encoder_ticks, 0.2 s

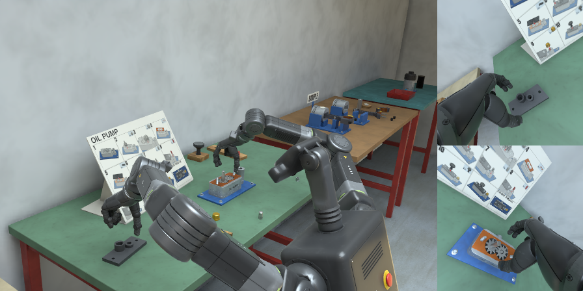R joints 144 49 -99 90 83 -81 40, 638 -285 109, 1 -8 -100, 100 -3 1, 65, tips 15 7 125, 24 87 126, 6 87 125, -10 40 66, -22 40 59. L joints -8 140 40 99 106 -56 53, 606 245 95, 0 -7 -100, -99 -12 1, 69, tips 15 -5 125, 24 -89 125, 7 -89 125, -10 -40 66, -21 -39 60. Torso joints 79. Base. Camera -206 965 714, 55 -77 -33, -80 -59 5
3683,2608,923,3067,2996,1127,2505,65,15,7,125,24,87,126,6,87,125,-10,40,66,-22,40,59,1959,3637,2499,3174,3253,1409,2656,69,15,-5,125,24,-89,125,7,-89,125,-10,-40,66,-21,-39,60,79,0,0,2048

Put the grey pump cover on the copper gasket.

3683,2609,924,3068,2997,1127,2505,66,15,7,125,24,87,126,6,87,125,-10,40,66,-21,40,59,1892,3662,2537,3186,3155,1388,2762,70,15,-4,125,24,-89,125,7,-90,125,-10,-40,66,-21,-39,60,79,0,0,2048
